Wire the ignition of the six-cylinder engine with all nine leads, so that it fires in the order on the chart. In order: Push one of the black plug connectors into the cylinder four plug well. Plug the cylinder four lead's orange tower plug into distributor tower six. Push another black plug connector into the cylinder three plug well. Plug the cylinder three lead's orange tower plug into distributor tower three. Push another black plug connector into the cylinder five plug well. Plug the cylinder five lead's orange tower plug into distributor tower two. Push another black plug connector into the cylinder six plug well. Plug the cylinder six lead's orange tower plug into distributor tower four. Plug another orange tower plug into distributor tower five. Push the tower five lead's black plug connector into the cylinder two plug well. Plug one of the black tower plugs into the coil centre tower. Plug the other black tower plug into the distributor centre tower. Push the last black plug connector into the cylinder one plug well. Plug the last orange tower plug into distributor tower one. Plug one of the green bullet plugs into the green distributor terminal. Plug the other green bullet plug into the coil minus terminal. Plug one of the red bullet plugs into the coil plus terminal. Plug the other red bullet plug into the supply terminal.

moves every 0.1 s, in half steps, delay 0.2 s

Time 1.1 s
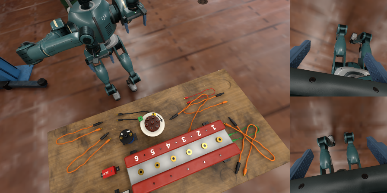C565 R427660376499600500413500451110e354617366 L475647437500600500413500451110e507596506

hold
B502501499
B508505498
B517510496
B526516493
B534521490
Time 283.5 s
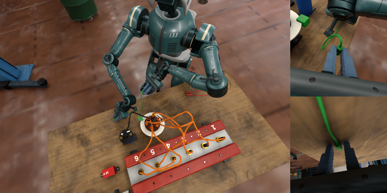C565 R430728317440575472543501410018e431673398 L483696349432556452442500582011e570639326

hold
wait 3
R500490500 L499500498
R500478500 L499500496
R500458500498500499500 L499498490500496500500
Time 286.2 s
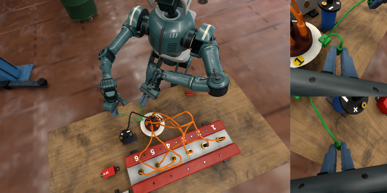C565 R444687310495593464471464411010e428663397 L479694326448557437423499564011e570637326

R520472492491522471500 L497496476498494501500e496498501
R522470491491522471500 L497498476498492501500
R520470492491520471500 L496498474498492501500
R520466492489520472500 L496498474499492502500
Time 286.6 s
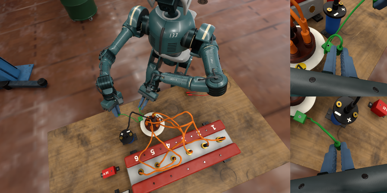C565 R449682308508590457450467420010e428664397 L479693320451556433419500559011e569636326

R519464492489522472500 L499498475499492502500
R518462490491522471500 L501500475496492501500
R516460491491522471500 L501500477496492501500
R514458492489522472500 L502502480498494501500
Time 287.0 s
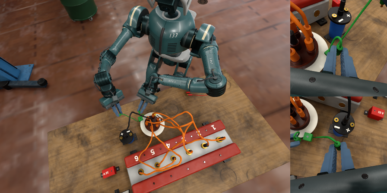C565 R453675306519584449432474432010e428666398 L478693315455555430416500554011e568637326

R510458493490522474500 L500504487498496501500
R512466490490522474500 L500508494
R512476484490522474500 L501508498
R515504473491520478500 L502508499
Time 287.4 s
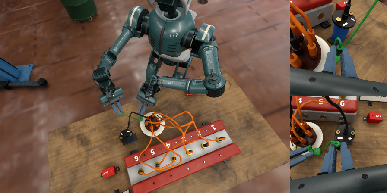C565 R456667304525576441417485445010e429668397 L478694311458554427414500550011e567638326

R517530459492518481500 L500510500
R520558450494514487500 L500512500e496504499
R520576448495512491500 L500512500e494498502
R519580452498510492500 L500510500e494500502
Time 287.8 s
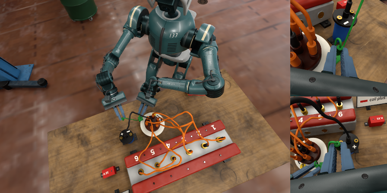C565 R460670297528569433409496458010e432672397 L478696311458553427414500550011e567640326

R514576458498508494500 L500508500
R510560470499506496500 L501506502
R507550483 L501506502
R502532493
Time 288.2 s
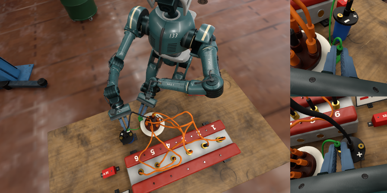C565 R464686287527566429407500465010e439678395 L478698311458553427414500550011e566640326

R502518499
R501508502
hold
hold
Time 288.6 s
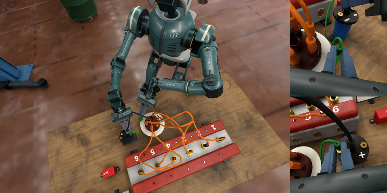C565 R464692286526566429406500465010e441681395 L478698311457553427414500550011e566640326

hold
R503506497498500501500 L499506496502498499500
R507512496 L498514494504498499500
R505516496499500502500 L498516494
R501512498 L499512498
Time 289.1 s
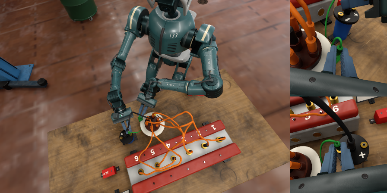C565 R465693286526565429406500465010e441681395 L478699310458554427413500550011e566641326

R500512500 L500512500
R500514500 L500514500
R500512500 L500512500
hold
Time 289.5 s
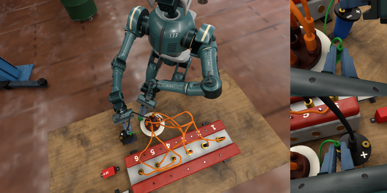C565 R465695285525565428406498465010e442683395 L478702310458554427413500550011e566642326

hold
hold
R500520500
R500532500
R500536500
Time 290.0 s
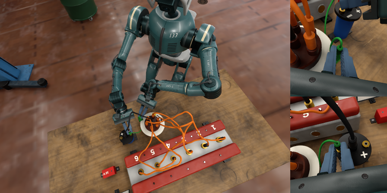C565 R465696286525564428406498465010e442683396 L478702310458554427413500549011e565643326

R499542498
R499542498
R500530500
R498514501
